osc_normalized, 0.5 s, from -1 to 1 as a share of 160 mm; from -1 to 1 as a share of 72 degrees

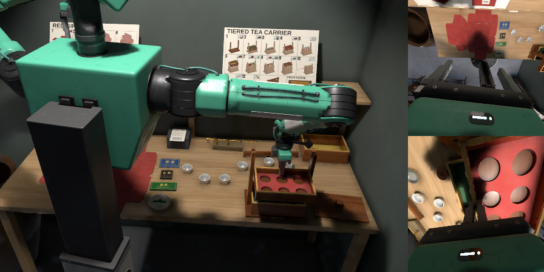R 397 -551 979, 1 -4 -100, -99 -16 0, 7. L 423 250 1457, 0 0 -100, 0 -100 0, 110. Base. Camera -752 -481 1868, 82 18 -55, 22 -98 1

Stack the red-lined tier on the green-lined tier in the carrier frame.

[0.270, 0.041, -0.015, -0.001, 0.000, -0.004, 1.00, 0.003, 0.000, -0.001, 0.000, 0.000, 0.000, -1.00, 0.000, 0.000, 0.000]
